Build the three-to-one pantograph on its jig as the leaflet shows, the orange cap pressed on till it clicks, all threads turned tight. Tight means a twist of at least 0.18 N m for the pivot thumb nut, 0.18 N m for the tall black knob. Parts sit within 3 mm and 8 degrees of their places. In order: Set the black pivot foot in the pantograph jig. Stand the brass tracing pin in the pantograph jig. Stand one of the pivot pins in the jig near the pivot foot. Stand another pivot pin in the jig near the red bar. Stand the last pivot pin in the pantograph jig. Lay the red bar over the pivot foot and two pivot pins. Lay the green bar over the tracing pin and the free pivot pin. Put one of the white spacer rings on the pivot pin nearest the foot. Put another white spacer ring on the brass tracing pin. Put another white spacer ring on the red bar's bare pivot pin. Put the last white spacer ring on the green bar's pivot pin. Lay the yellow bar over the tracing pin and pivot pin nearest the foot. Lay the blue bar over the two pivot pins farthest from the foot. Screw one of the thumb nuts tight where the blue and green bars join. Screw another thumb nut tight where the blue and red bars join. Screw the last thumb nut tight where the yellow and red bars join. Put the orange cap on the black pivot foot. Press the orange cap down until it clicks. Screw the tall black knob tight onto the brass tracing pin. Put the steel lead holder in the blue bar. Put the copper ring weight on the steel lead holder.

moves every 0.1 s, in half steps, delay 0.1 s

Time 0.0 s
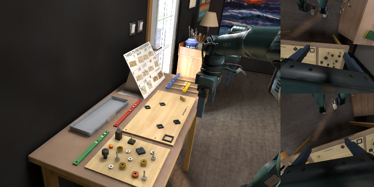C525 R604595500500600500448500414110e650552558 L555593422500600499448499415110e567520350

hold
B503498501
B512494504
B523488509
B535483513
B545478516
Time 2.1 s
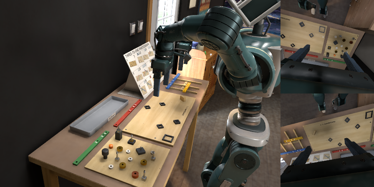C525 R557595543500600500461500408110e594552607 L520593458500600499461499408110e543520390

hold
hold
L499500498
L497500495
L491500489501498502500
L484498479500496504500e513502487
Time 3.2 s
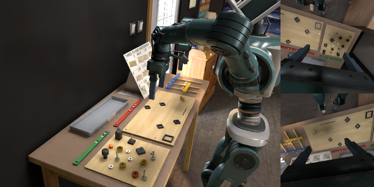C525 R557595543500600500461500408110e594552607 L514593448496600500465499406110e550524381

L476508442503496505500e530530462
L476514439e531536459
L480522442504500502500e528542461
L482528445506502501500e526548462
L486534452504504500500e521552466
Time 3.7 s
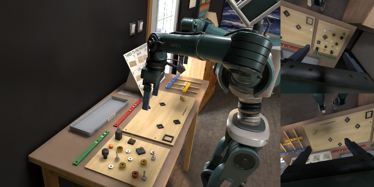C525 R557595543500600500461500408110e594552607 L509596435494600503466501406110e556532372

L491540459503508498500e515558472
L494546471503512498500e508562476
L496550482505514497500e501562483
L496554490505518497500e496568486
L497556502503522498500e487566494
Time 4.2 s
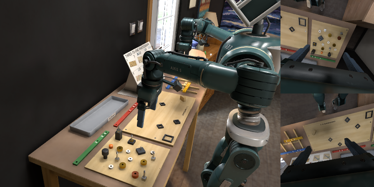C525 R557595543500600500461500408110e594552607 L507608426496599509458507409110e559547365

L497554514501526497500e478562499
L498552520501528497500e473554505
L498548527499530498500
L498542530497532499500
L496538531496532500500e464540518
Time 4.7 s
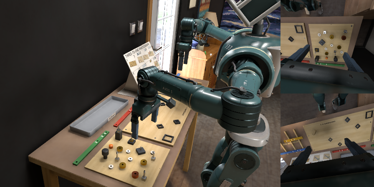C525 R557595543500600500461500408110e594552607 L506623430501599511435509424110e552566367

Re502496499 L494532532496532500500e466522521
L494526532495532503500e464514522
L495522529493530504500e465516524
L496518524492526503500e469510522
L494514520494522501500e474506519
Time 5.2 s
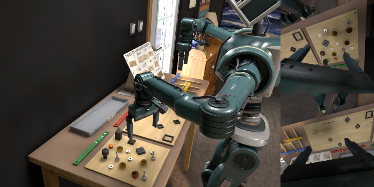C525 R557595543500600500461500408110e594552607 L504630438502600505416504446110e543571372

L495512518495520503500e479502516
L497510514495516503500e482500513
L496506509495512503500e486498511
L497502507497508502500
hold
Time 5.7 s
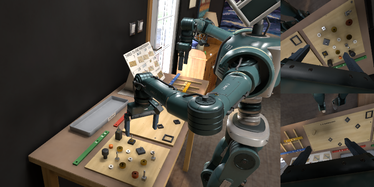C525 R557595543500600500461500408110e594552607 L503632442500600500409500459110e539571376

hold
hold
R505504523500504500500 L500500500500500500460
R509510549500510500500 L500500500500500500460
R517520579500522500500 L500500500500500500460
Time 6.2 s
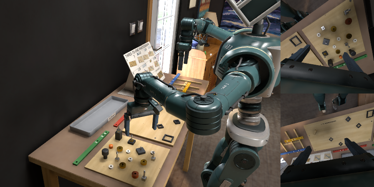C525 R558596548500600500458500409110e598553610 L503632442500600500408500460099e539571376

R521528600500530500500 L500500500500500500460
R524536613500534500500 L500500500500500500460
R525540619500536500500 L500500500500500500464
R525544619502536499500
R525548619502536499500
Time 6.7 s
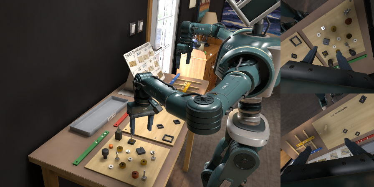C525 R564605577500600500433500426110e625561618 L503632442500600500408500460054e539571376

R523554615503538501500
R522560614501538502500
R522566607500536500500
R521572598502536499500
R516574575502536499500
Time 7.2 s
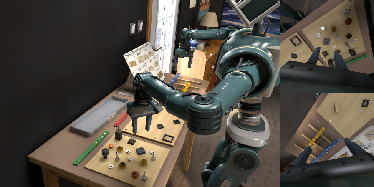C525 R569620603500600499414500450110e642565618 L503632442500600500408500460045e539571376

R511568552501532502500
R506556529501524502500
R501540513501516502500
R499522503
hold
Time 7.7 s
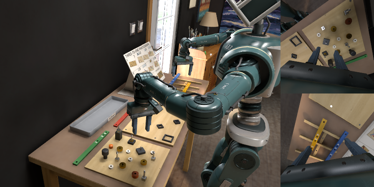C525 R571635613500600500404500470110e645568617 L503632442500600500408500460045e539571376

hold
hold
hold
L502522503499502498500
L503546505
L504568507499504498500
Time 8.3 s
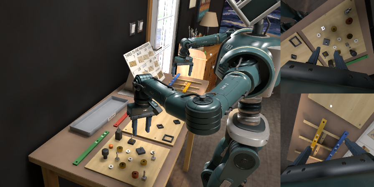C525 R571635613499600500405499470110e645568617 L503635443500600500408500461045e538571376

L503574505
L502562503500502500500
L501542502
L502520499
L500506500
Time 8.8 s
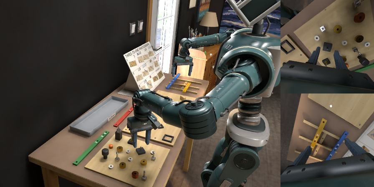C525 R571635613499600500405499470110e645568617 L504650444501600500407501462045e537576379

hold
L500500500
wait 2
L500510500
L500520500
L500528500
L500528500
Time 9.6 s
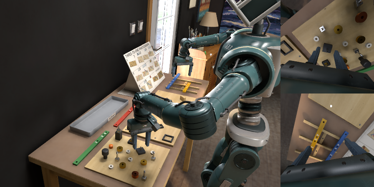C525 R571635613499600500405499470110e645568617 L504653443501600499407500462045e536578379

L500520500
L500512500498500501460
L500506500500500500460
L500502500500500500460
L500500500500500500464
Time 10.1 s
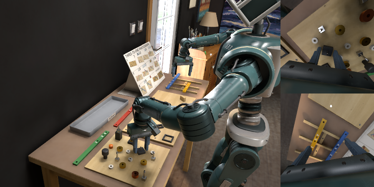C525 R571635613499600500405499470110e645568617 L504657443501600499407500462032e536579380

hold
hold
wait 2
L510484508500492500500
L525468517500484500500
L553462540500466500500
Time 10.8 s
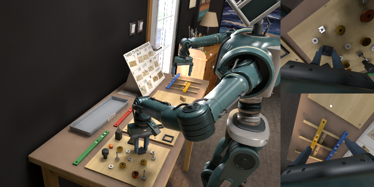C525 R571635613499600500405499470110e645568617 L505656444501600499408500461031e536579380

L579468559500448500500
L597478571500438500500
L600490572499436498500e469528541
L588502565501438497500
L571510552502444499500
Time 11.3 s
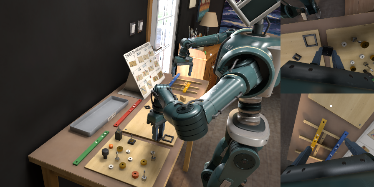C525 R571635613499600500405499470110e645567617 L527649461500600499438499421031e530584388

L545520533502462499500
L522524517500482500500
L508518505500494500500
hold
hold
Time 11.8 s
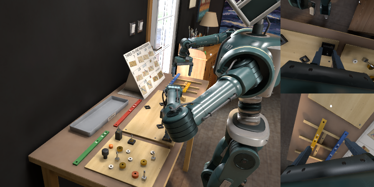C525 R571635613499600500405499470110e645567617 L536654467500600500458500409031e529590392

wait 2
L499500498
L499504498
L500508500
L500508500
L500500500
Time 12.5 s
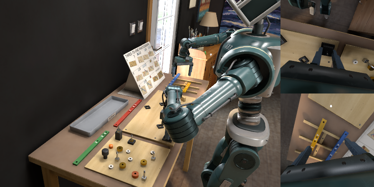C525 R571635613499600500405499470110e645567617 L535654467500600499458499409031e529590392

hold
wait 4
L503500501
L506502501500498500500
L501502502
L497500502
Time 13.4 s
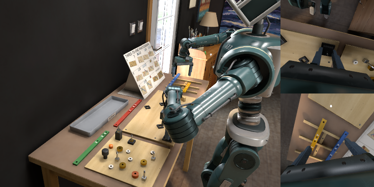C525 R571635613499600500405499470110e645567617 L535655467499600500459499409031e529590392

L496500500
hold
L501500497
L504500495
L506500499
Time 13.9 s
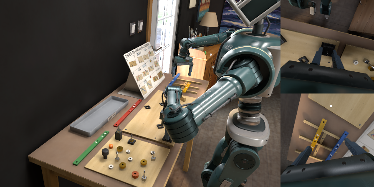C525 R571635613499600500405499470110e645567617 L535655467500600500459500409031e529590392

L503500501
L501500502
hold
L500500500
hold
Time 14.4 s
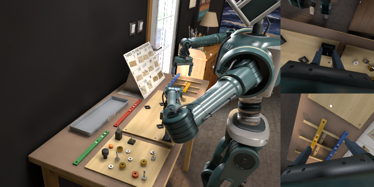C525 R571635613499600500405499470110e645567617 L535655467500600500459500409031e529590392

hold
L500500500
L500504500
L500506500
L500506500
L500504500
hold
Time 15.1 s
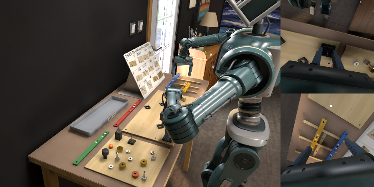C525 R571635613499600500405499470110e645567617 L535656467500600500459500409031e529591392

hold
L500502500500500500511
hold
hold
hold
L496490498
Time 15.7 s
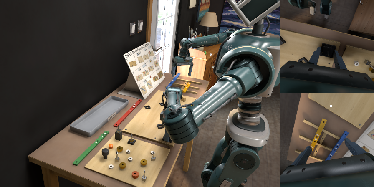C525 R571635613499600500405499470110e645567617 L536656467500600500459500409042e529591392

L495470496
L476446496500500500480
L447434491
L415436485
L393450480
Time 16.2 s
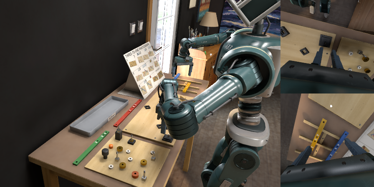C525 R571635613499600500405499470110e645567617 L525643465500600499459499409022e528584390

L383468479
L380484478
L393504480
L415524485
L445534492e491502513
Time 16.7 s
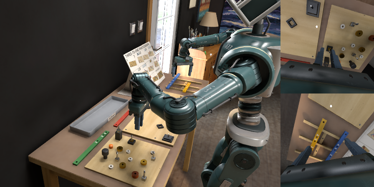C525 R571635613499600500405499470110e645567617 L497641460501600499459500409022e527581391

L476536496e497506507
L494528499e501508502
hold
hold
hold
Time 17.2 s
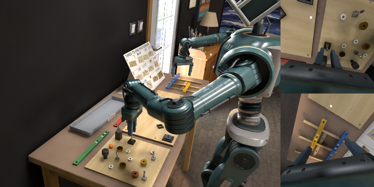C525 R571635613499600500405499470110e645567617 L494646459500600499459499409022e526582392

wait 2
L500510500
L503518501
L503524501500502500500
L500526500
L500526500
